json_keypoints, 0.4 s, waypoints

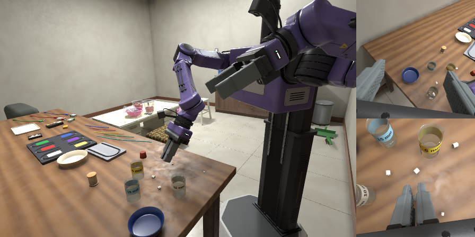R 530 119 848, 53 14 -83, 26 -97 0, 10. L 450 344 1118, 85 -16 -50, -23 -97 -8, 94. Camera 622 683 1180, -23 -92 -32, -96 26 -5
{"right": {"points": [466.2, 102.0, 947.7, 526.5, 133.6, 847.7, 534.1, 104.7, 847.7]}, "left": {"points": [347.2, 363.7, 1177.8, 436.3, 289.1, 1113.5, 462.8, 399.6, 1123.0]}}

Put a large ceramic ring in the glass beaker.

{"right": {"points": [456.9, 150.0, 979.3, 506.0, 198.8, 880.4, 520.8, 176.8, 880.4]}, "left": {"points": [347.1, 363.8, 1177.9, 436.2, 289.3, 1113.5, 462.6, 399.8, 1123.1]}}
